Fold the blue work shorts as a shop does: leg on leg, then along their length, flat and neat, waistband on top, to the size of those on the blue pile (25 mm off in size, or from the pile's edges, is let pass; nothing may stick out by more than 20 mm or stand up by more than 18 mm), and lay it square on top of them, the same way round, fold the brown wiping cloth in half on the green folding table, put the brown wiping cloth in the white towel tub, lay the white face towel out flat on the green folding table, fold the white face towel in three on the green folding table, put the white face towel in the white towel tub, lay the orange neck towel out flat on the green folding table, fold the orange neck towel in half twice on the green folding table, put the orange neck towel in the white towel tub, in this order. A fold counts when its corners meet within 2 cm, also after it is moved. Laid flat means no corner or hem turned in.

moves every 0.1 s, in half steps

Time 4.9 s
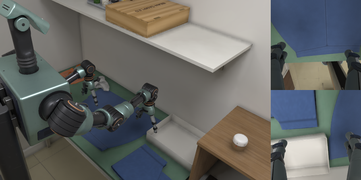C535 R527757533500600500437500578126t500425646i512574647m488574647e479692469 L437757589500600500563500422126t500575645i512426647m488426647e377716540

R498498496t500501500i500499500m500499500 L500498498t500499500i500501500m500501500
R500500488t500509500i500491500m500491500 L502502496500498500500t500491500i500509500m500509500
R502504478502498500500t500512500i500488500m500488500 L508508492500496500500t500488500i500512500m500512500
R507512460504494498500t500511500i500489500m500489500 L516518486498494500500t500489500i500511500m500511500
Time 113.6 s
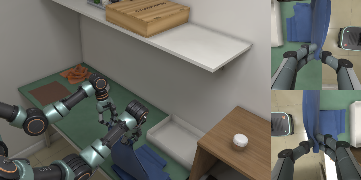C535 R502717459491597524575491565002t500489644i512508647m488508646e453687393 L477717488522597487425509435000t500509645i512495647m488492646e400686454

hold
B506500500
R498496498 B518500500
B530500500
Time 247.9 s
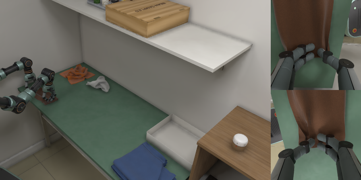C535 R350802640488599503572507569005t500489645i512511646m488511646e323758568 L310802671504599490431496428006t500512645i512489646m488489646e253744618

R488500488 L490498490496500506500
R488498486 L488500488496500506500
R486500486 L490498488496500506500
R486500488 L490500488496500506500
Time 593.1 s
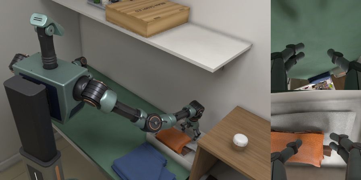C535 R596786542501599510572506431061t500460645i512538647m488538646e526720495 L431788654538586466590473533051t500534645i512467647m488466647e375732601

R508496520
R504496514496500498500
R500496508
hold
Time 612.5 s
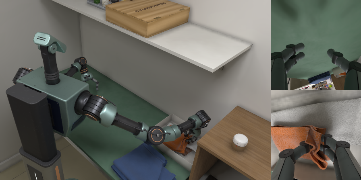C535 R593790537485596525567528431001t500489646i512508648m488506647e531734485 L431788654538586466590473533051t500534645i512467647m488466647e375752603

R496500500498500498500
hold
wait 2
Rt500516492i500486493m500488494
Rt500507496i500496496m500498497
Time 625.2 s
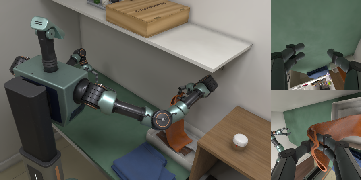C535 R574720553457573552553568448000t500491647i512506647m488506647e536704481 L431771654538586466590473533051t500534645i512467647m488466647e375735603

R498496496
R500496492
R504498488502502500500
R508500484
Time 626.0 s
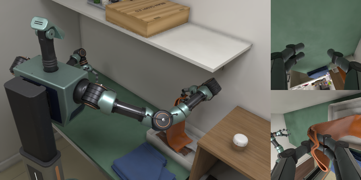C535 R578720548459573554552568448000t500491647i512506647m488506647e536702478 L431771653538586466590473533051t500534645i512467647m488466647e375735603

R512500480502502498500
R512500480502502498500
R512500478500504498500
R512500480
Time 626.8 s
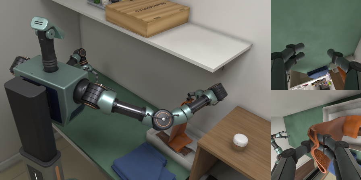C535 R585721541462573557550568447000t500491647i512506647m488506647e537699476 L431771654538586466590473533051t500534645i512467647m488466647e375735603

hold
hold
hold
L498496500
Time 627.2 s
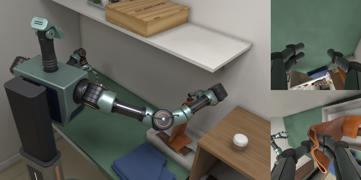C535 R586721540463573557551568447000t500491647i512506647m488506647e537699475 L431771654538586466590473533051t500534645i512467647m488466647e375735603

R496488498e500492504 L498488500e502486502
R496472498e500476504 L498474498e502472502
R496458498e500464504 L496460498e502460502
R494450498e500460506 L496452498e502456502
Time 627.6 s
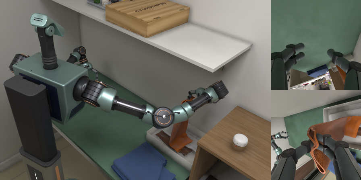C535 R586716540463573557551568447000t500491647i512506647m488506647e537694475 L431766654538586466590473533051t500534645i512467647m488466647e375730603

R494452498e502460506 L496454500e502456504
R496462498e500464504 L498462500e502458502
R496480498e500476504 L498480500e502472500
L498494498
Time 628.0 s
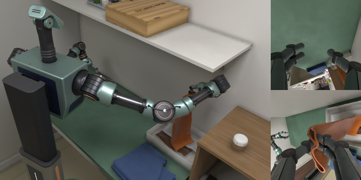C535 R586709540463573557551568447000t500491647i512506647m488506647e537686475 L431758654538586466590473533051t500534645i512467647m488466647e375722603

R496498500
hold
hold
hold
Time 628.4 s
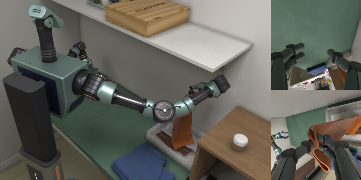C535 R586709540463573557551568447000t500491647i512506647m488506647e537686475 L431758654538586466590473533051t500534645i512467647m488466647e375722603

hold
hold
hold
hold
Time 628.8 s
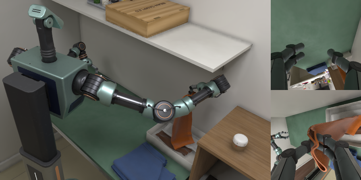C535 R586709540463573557551568447000t500491647i512506647m488506647e537686475 L431758654538586466590473533051t500534645i512467647m488466647e375722603

hold
hold
hold
hold
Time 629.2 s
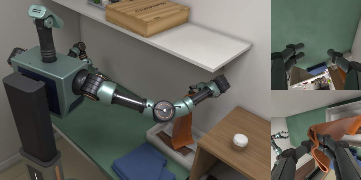C535 R586709540463573557551568447000t500491647i512506647m488506647e537686475 L431758654538586466590473533051t500534645i512467647m488466647e375722603

hold
hold
hold
hold
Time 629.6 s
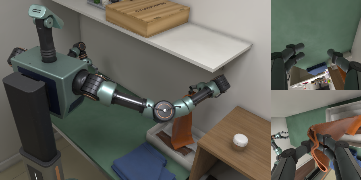C535 R586709540463573557551568447000t500491647i512506647m488506647e537686475 L431758654538586466590473533051t500534645i512467647m488466647e375722603

hold
R496490498e500496504 L496492498e502492502
R496476498e500482504 L496478498e502476502
R496462498e500466504 L496464500e502462502
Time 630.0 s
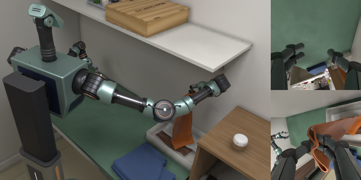C535 R586707540463573557551568446000t500491647i512506647m488506647e537684475 L431756654538586466590473533051t500534645i512467647m488466647e375720603

R494454498e500460506 L496456500e502454502
R494460498e500464504 L496460498e502458502
R494472498e500474504 L498472498e502468502
R496488498
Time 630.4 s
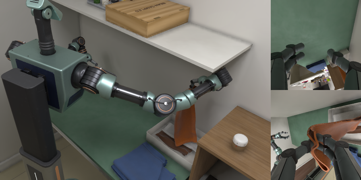C535 R586699540463573557551568447000t500491647i512506647m488506647e537676475 L431748654538586466590473533051t500534645i512467647m488466647e375712603

hold
hold
hold
hold
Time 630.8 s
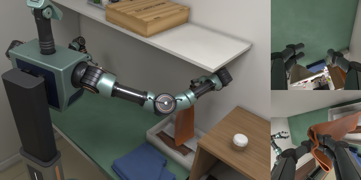C535 R586699540463573557551568446000t500491647i512506647m488506647e537676475 L432748654538586466590473533051t500534645i512467647m488466647e375712603

hold
R496496496
R498496494502498498500
R500496490502498496500
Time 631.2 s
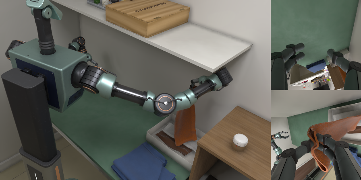C535 R586699540463573557551568447000t500491647i512506647m488506647e537676475 L431748654538586466590473533051t500534645i512467647m488466647e375712603

R502498486502498496500
R504498484502496494500
R504496484502496494500
R504496484502496494500
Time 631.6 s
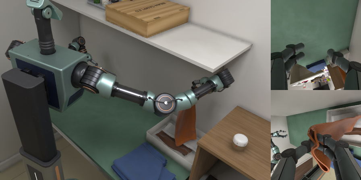C535 R588699537464574558555566449000t500491647i512506647m488506647e537675474 L431748654538586466590473533051t500534645i512467647m488466647e375712603

R504496484502496494500
R504496482502498492500
R504498482502498492500
R504496482502496494500
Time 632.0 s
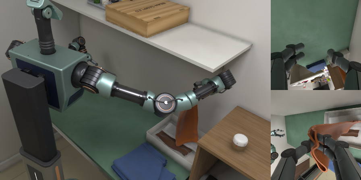C535 R590699533467575558560564452000t500491647i512506647m488506647e537673472 L431748654538586466590473533051t500534645i512467647m488466647e375712603

R504496482502496494500
R504498484502496494500
R504498484500496494500
R504496484500496494500
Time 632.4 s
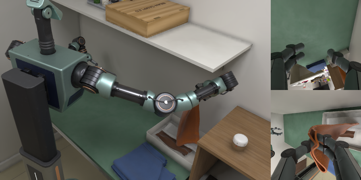C535 R592699530468575557564562454000t500491647i512506647m488505647e537673471 L431748654538586466590473533051t500534645i512467647m488466647e375712603

R502496486502498494500
R500496488502498496500
R498498492
R496498496500500498500
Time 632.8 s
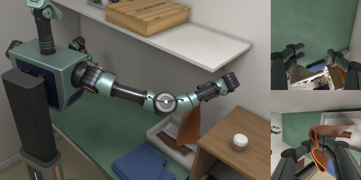C535 R593699528469576558566561456000t500491647i512506647m488505647e537672471 L431748654538586466590473533051t500534645i512467647m488466647e375712603

R496498498500500498500
hold
R494496500
hold
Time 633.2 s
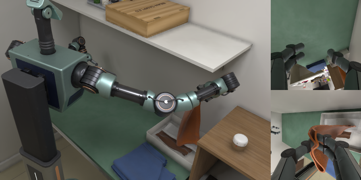C535 R594699528469576558566560456000t500491647i512506647m488505647e537672470 L431748654538586466590473533051t500534645i512467647m488466647e375712603

hold
hold
hold
hold
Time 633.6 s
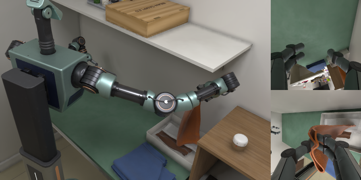C535 R594699528469576558566560456000t500491647i512506647m488505647e537672471 L431748654538586466590473533051t500534645i512467647m488466647e375712603

hold
hold
hold
hold
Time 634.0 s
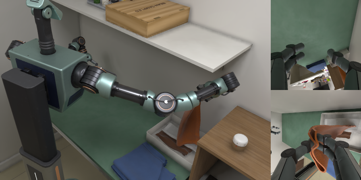C535 R594699528469576558566560456000t500491647i512506647m488505647e537672471 L431748654538586466590473533051t500534645i512467647m488466647e375712603

hold
hold
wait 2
R492498500 B500499500
R488498504 B500497500
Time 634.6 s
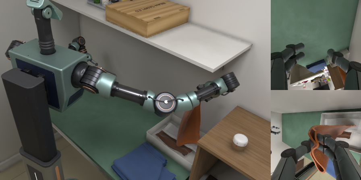C535 R593699528469576558566560456000t500491647i512506647m488505647e537672470 L431748654538586466590473533051t500534645i512467647m488466647e375712603

R486496506 B500495499
R484496508 B500492498
R480498512 B500489498
R476498514502498500500 B500488498
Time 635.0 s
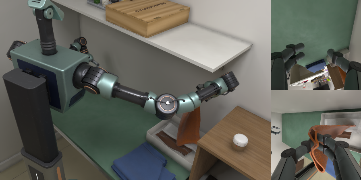C535 R593699528470576558566560455000t500491647i512506647m488505647e539671464 L435748652538586466591473533051t500534645i512467647m488466647e378712601

R472498517 L498498498 B500487497
R468496521 B499485497
R468496519500498500500 B499485498
R468496517 B500485497
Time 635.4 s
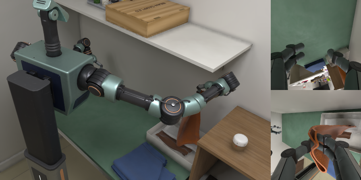C535 R593699528469576558567560456000t500491647i512506647m488505647e543668455 L441748648538586465591473532051t500534645i512467647m488466647e384712598

R470496519 B500486497
R472498519 B500487497
R472498515 B500488498
R474496512 B500489498
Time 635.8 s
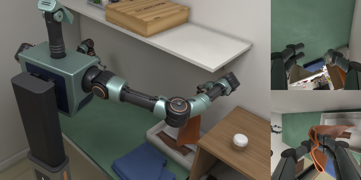C535 R594699528470576558566560456000t500491647i512506647m488505647e547661447 L448748645537586465591473531051t500534645i512467647m488466647e390712595

R478496510500498500500 B500491498
R484496506 B500494499
R488496502
hold
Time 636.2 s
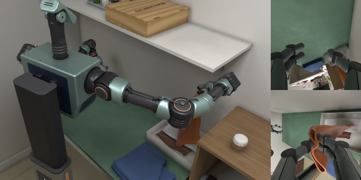C535 R594699528469576558566561456000t500491647i512506647m488505647e549660445 L451748643537586465591473531051t500534645i512467647m488466647e393712594

R490496498
hold
hold
hold
